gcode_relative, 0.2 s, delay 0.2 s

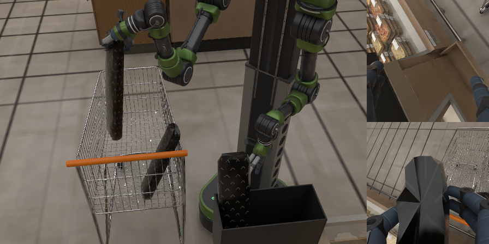R 601 -309 1521, 4 -61 -79, -91 31 -28, 43, tips 0 -24 145, 12 36 146, -12 36 146. L 408 220 1010, 60 0 -80, -80 0 -60, 126, tips 0 75 145, 12 -74 147, -12 -74 147. Camera 1425 713 2346, -56 -47 -68, -63 78 -2

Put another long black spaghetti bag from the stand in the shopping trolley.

T1 G91 G1 X-22.0 Y-23.4 Z-47.1 A0.6 B0.6 C-2.2 S27.6
